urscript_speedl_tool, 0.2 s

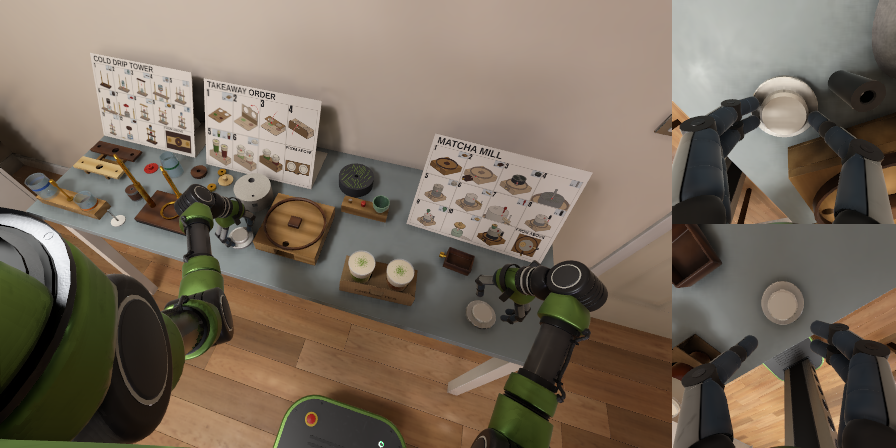R 394 788 293, 0 100 0, 68 -1 -73, 58, tips 0 -38 146, 12 37 147, -12 37 146. L -306 883 555, 0 100 0, 73 1 68, 53, tips 0 35 146, 12 -35 147, -12 -35 147. Base. Camera 910, 0 83 56, 100 0 0

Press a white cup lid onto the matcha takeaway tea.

speedl(in_tool([0.000, 0.000, 0.000, 0.00, 0.00, 0.00]), a=5) # right
rq_move(138) # right
set_thumb([0.000, 0.000, 0.000]) # right
set_index([0.000, 0.000, 0.000]) # right
set_middle([0.000, 0.000, 0.000]) # right
speedl(in_tool([0.000, 0.000, 0.000, 0.00, 0.00, 0.00]), a=5) # left
rq_move(159) # left
set_thumb([0.000, 0.014, -0.002]) # left
set_index([0.000, 0.008, 0.003]) # left
set_middle([0.000, 0.009, 0.003]) # left
set_base([0.000, 0.000, 0.00])
